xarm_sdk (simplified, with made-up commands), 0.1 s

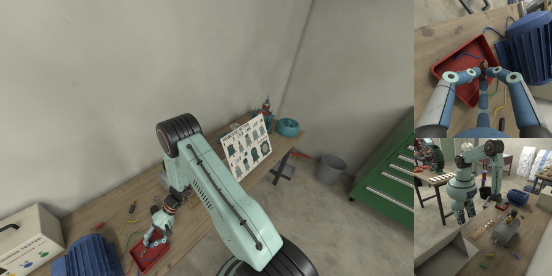R 388 145 53, -7 76 -64, 84 40 38, 13, tips 0 -13 146, 11 7 146, -13 9 147. Base. Camera 31 151 826, 57 -54 -62, -69 -73 0
arm.set_servo_cartesian([388.1, 145.4, 52.9, 149.6, -41.6, 136.7])
arm.set_gripper_position(76)
arm.move_thumb(0.0, -13.5, 146.3)
arm.move_index(11.1, 7.4, 146.4)
arm.move_middle(-13.5, 9.2, 146.7)
base.move(0.0, 0.0, 0.0)

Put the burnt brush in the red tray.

arm.set_gripper_position(187)
arm.move_thumb(0.0, -24.1, 146.4)
arm.move_index(20.1, 11.4, 146.3)
arm.move_middle(-20.4, 12.2, 146.7)
base.move(0.0, 0.1, 0.0)
